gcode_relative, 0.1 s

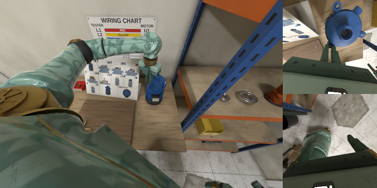R 258 -288 -13, 0 -1 -100, -12 -99 1, 110. L 484 257 215, 0 0 -100, 3 -100 0, 10. Base. Head 36 50. Camera 120 45 593, 52 38 -77, 59 -81 0

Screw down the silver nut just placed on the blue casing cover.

T2 G91 G1 X0.1 Y0.3 Z-0.4 A0.1 B0.0 C-10.6 S0.1
